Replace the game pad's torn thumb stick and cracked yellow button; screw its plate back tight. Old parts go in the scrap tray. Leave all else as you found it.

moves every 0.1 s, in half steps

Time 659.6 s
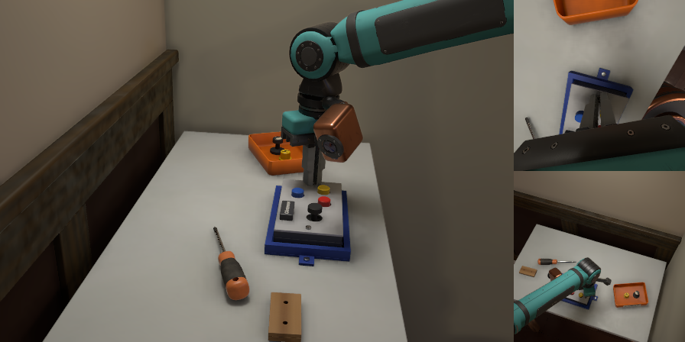C525 R525608476500600500595500532007

R501496498500622500500
R503496499500632500500
R503496499500634500500
R503498499500636500500
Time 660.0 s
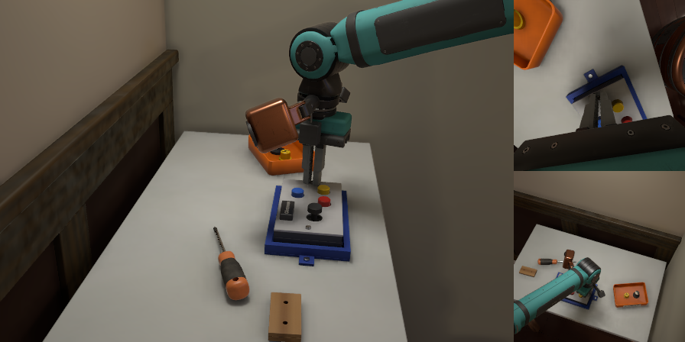C525 R525608476500600500589500454007

R503498499500636500500
R503496499500636500500
R503496499500634500500
R503496499500634500500
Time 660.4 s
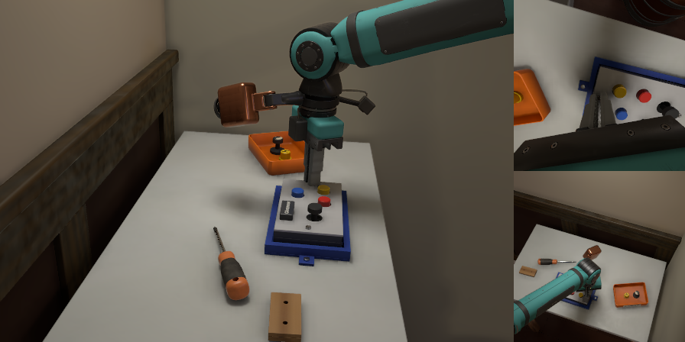C525 R525608476500600500526500403007

R501496498500634500500
R502496497500636500500
R502496497500636500500
R504496498500636500500
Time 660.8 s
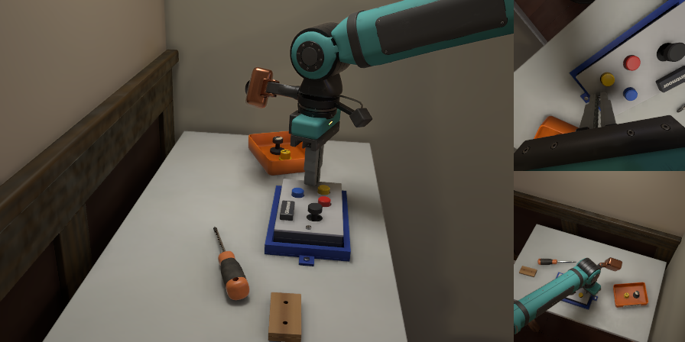C525 R525608476499600500446500416007

R503496499498636499500
R503496499498636499500
R501498498499634497500
R501498498501634498500
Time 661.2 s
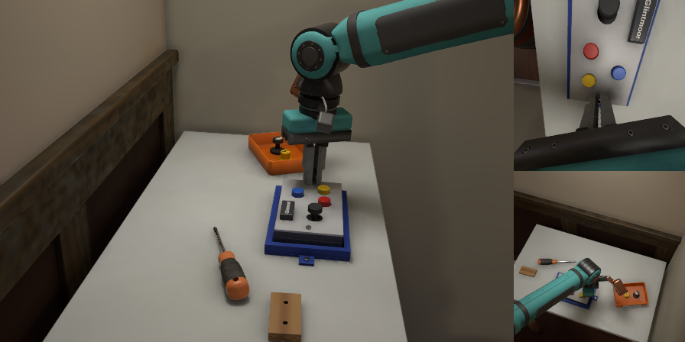C525 R525608476500600500401500483007

R501496498501634498500
R502496497500636500500
R501496498500636500500
R501498498500636500500
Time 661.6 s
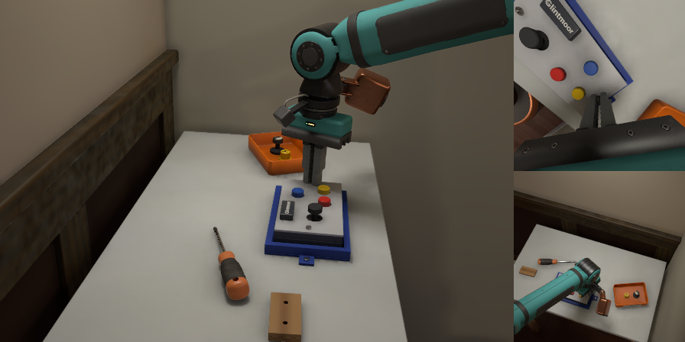C525 R525608476500600500421499562007

R501498498498636499500
R501498498498634499500
R501496498500622500500
R501496498500600500500
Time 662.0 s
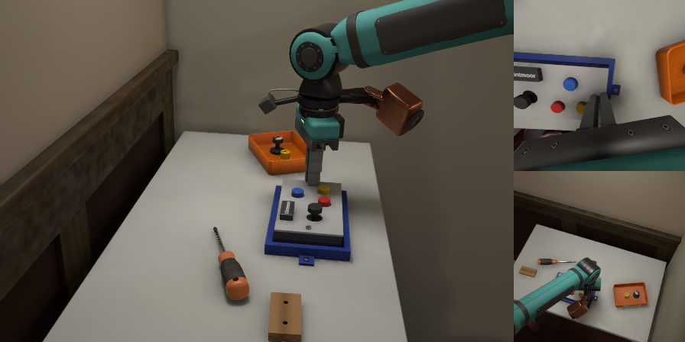C525 R525608476500600500489500599007

R501496498500568500500
R501496498500536500500
hold
hold
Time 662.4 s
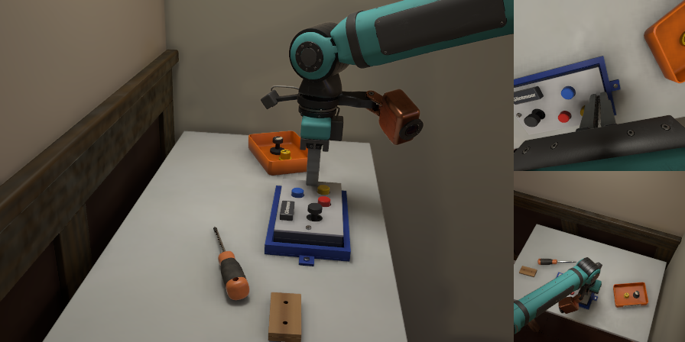C525 R525608476500600500512500599007

hold
R501496498500500500511
hold
hold
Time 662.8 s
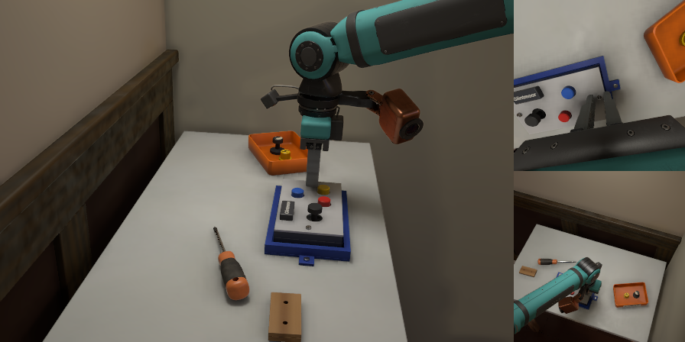C525 R525608476500600500512500599018

hold
R501498498500496500500
R501498498500476500500
R501498498500450500500
R503498499500414500500
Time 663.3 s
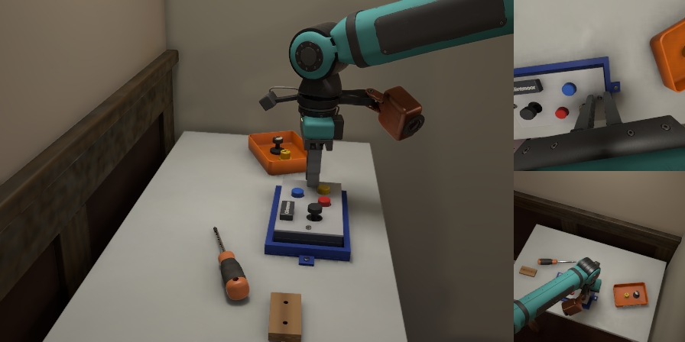C525 R525608476500600500493500600018

R503498499500388500500
R501498498500370500500
R501498498500366500500
R501498498500364500500
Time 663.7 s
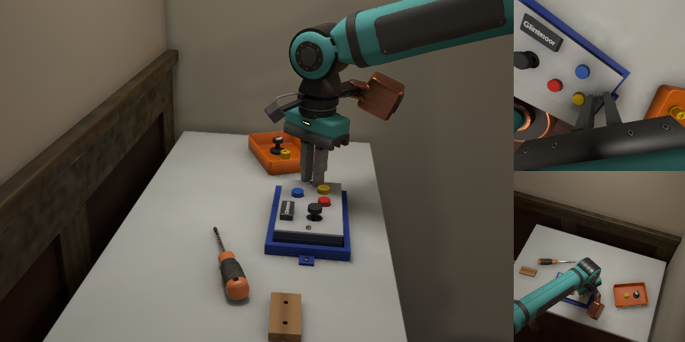C525 R525608476500600500425500567018

R501496498500364500500
R501496498502364501500
R501496498502366501500
R501498498501366503500
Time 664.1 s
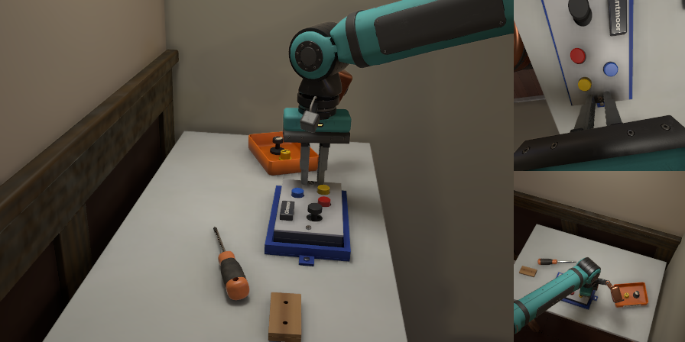C525 R525608476500600500401500490018

R501498498499366502500
R501498498499364502500
R503498499502364501500
R501496498502364501500
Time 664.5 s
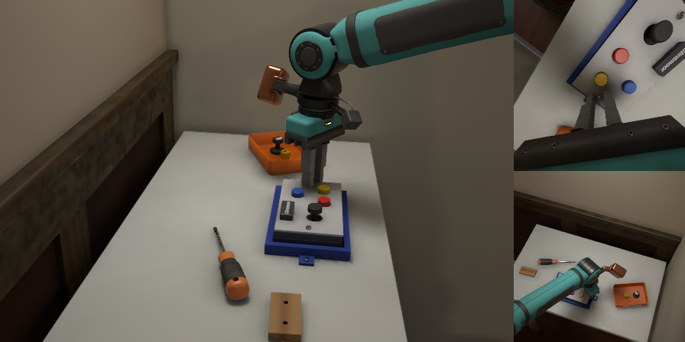C525 R525608476500600500441500419018

R501496498500364500500
R501496498499366502500
R500498500499366502500
R503498499499366502500
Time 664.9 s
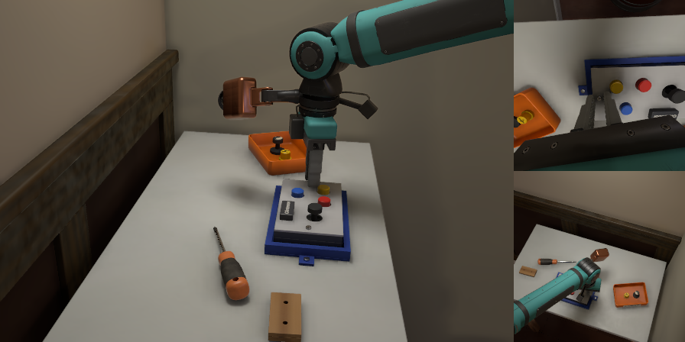C525 R525608476500600500519500402018

R501498498500364500500
R501498498500364500500
R501496498500364500500
R501496498498364499500
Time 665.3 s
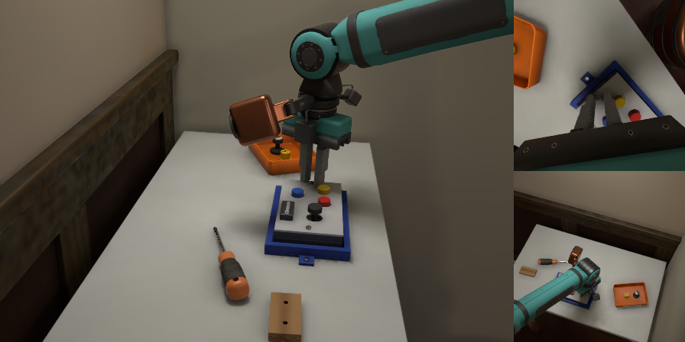C525 R525608476500600501586501449018

R503496499498366499500
R501498498498366499500
R500498500500370500500
R501498498500388500500
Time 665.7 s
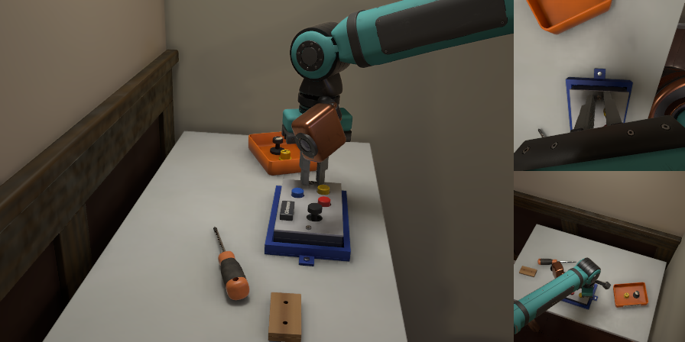C525 R525608476500600500596500527018

R501498498500414500500
R501498498501450498500
R501496498501476498500
hold
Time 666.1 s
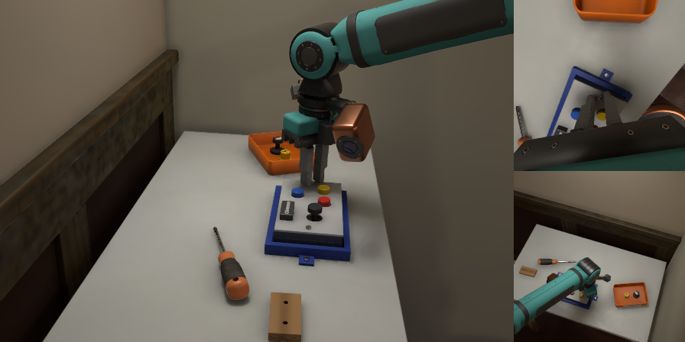C525 R525608476500600500583500556018

hold
R501498498500502500500
R501498498500502500483
hold
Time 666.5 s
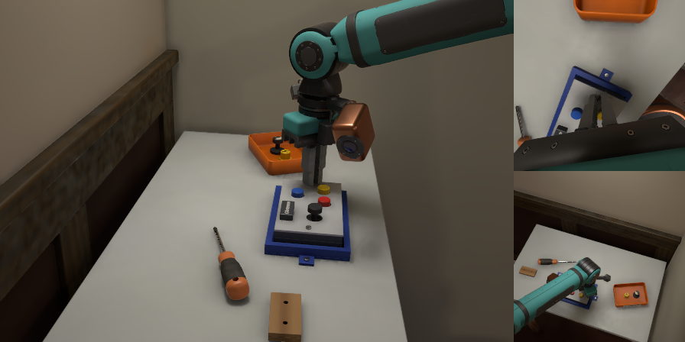C525 R525608476500600500583500555007

hold
hold
R503498499500512500500
R503498499500534500500
R503498499500568500500
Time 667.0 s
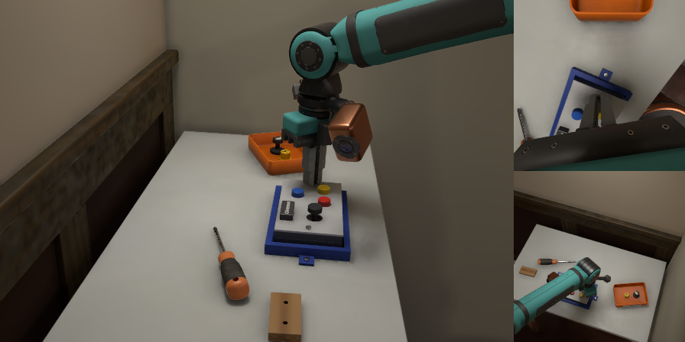C525 R525608476500600500587500549007

R501498498500600500500
R501498498500622500500
R501498498500632500500
R501498498500634500500
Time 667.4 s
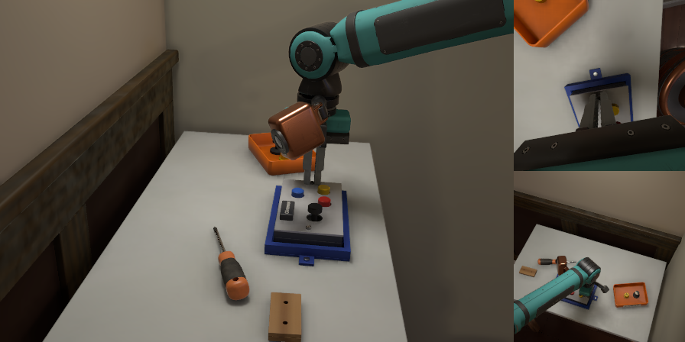C525 R525608476500600500599500484007

R503498499500636500500
R503498499500636500500
R503498499500636500500
R503498499500636500500
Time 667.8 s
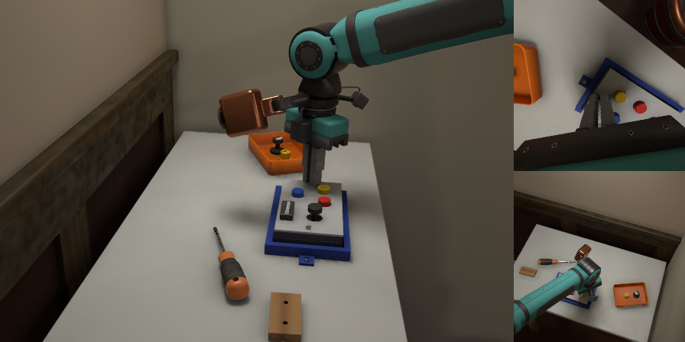C525 R525608476500600500554500416007

R503498499500636500500
R503498499500634500500
R503498499500634500500
R504498498501634498500
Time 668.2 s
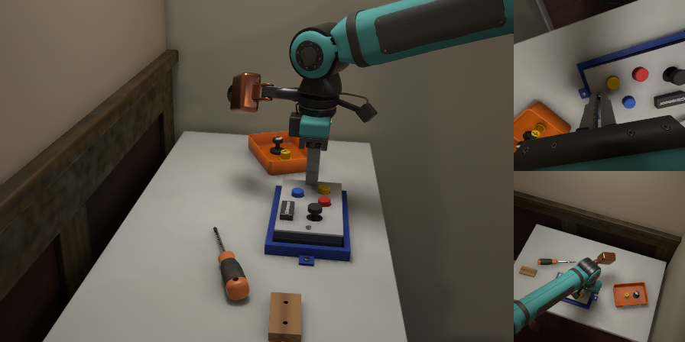C525 R525608476500600500475499403007

R504498498501636498500
R504498498501636498500
R502498497500636500500
R502498497500636500500
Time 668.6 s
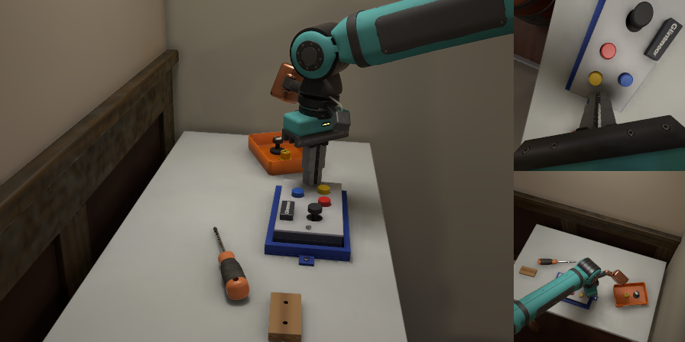C525 R525608476499600500412499453007

R502498497500636500500
R502498497498636499500
R501498498498638499500
R501498498498638499500
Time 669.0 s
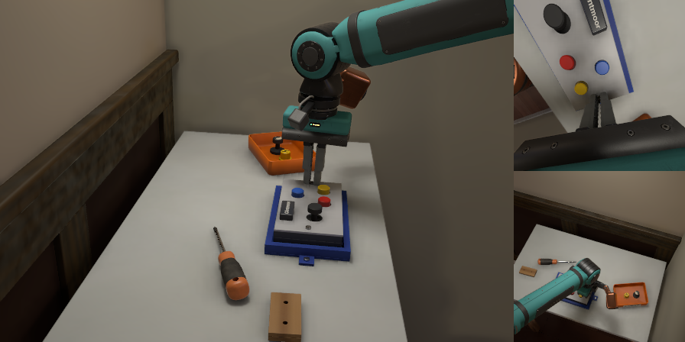C525 R525608476499600500406499534006

R503498499498636499500
R503498499498636499500
R501498498498638499500
R501498498498626499500
